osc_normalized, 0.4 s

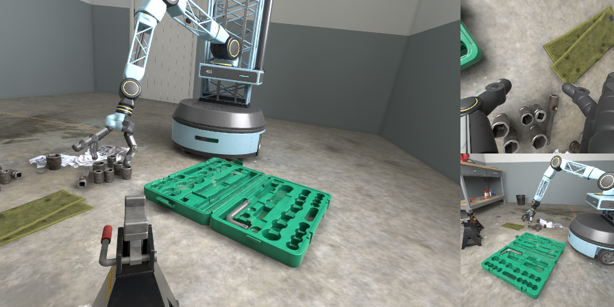R 831 -233 149, 43 -2 -90, 57 -77 29, 90, tips 0 -58 176, 30 118 163, 0 55 178, -30 125 157. Camera 1683 360 528, -94 -15 -31, -19 97 12

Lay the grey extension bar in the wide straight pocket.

[-0.212, -0.541, -0.015, 0.105, 0.256, -0.124, -0.18, 0.000, 0.000, 0.000, 0.000, 0.017, -0.012, 0.000, 0.000, 0.000, 0.000, 0.000, 0.000]
